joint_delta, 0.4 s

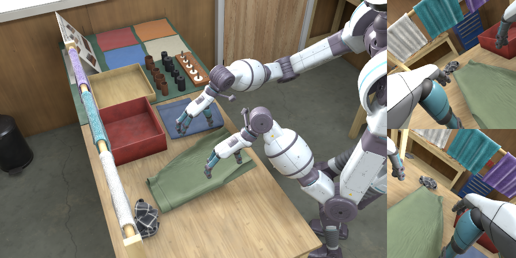R joints 61 18 -47 101 32 -73 15, 729 91 157, 8 6 -100, 78 62 10, 119, tips 21 -13 152, 30 130 153, 6 130 155. L joints 25 12 -7 132 -18 -104 40, 574 276 152, 7 5 -100, -77 -63 -9, 119, tips 21 14 152, 30 -130 153, 6 -130 154. Torso joints 495. Base. Camera 450 1131 1221, 19 -68 -71, -97 -23 -4

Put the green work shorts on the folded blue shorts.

R500500500500499500500500t500500500i500500501 L500500501500500500500500t500500500i500499500m501500500 B520464527
